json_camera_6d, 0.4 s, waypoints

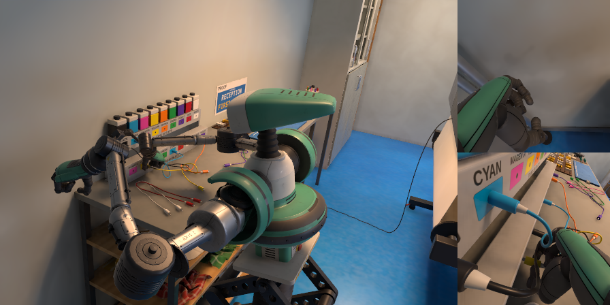R -355 71 1597, -38 76 53, 51 -30 80, 0, tips 15 37 105, 18 59 108, 6 45 63, -10 44 55, -22 42 50. L -432 110 1007, -25 79 57, 96 27 5, 13, tips 17 -27 107, 17 -67 108, 6 -44 74, -10 -40 66, -21 -39 60. Base. Camera 756, 9 -92 -39
{"right": {"position": [-0.355, 0.071, 1.597], "rotation": [-0.769, -0.578, 0.273, 0.513, -0.303, 0.803], "gripper": 0.000, "thumb": [0.015, 0.037, 0.105], "index": [0.018, 0.059, 0.108], "middle": [0.006, 0.045, 0.063], "ring": [-0.010, 0.044, 0.055], "little": [-0.022, 0.042, 0.050]}, "left": {"position": [-0.432, 0.110, 1.007], "rotation": [0.110, -0.558, 0.822, 0.963, 0.266, 0.052], "gripper": 0.013, "thumb": [0.017, -0.027, 0.107], "index": [0.017, -0.067, 0.108], "middle": [0.006, -0.044, 0.074], "ring": [-0.010, -0.040, 0.066], "little": [-0.021, -0.039, 0.060]}, "base": [0.000, 0.000, 0.000]}

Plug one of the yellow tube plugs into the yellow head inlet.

{"right": {"position": [-0.367, 0.068, 1.599], "rotation": [-0.750, -0.588, 0.302, 0.545, -0.292, 0.786], "gripper": 0.000, "thumb": [0.022, 0.064, 0.086], "index": [0.024, 0.033, 0.088], "middle": [0.006, 0.045, 0.063], "ring": [-0.010, 0.044, 0.055], "little": [-0.022, 0.042, 0.050]}, "left": {"position": [-0.434, 0.110, 1.008], "rotation": [0.110, -0.558, 0.822, 0.963, 0.264, 0.051], "gripper": 0.013, "thumb": [0.017, -0.027, 0.106], "index": [0.017, -0.067, 0.107], "middle": [0.006, -0.044, 0.074], "ring": [-0.010, -0.040, 0.065], "little": [-0.021, -0.039, 0.059]}, "base": [0.000, 0.000, 0.000]}
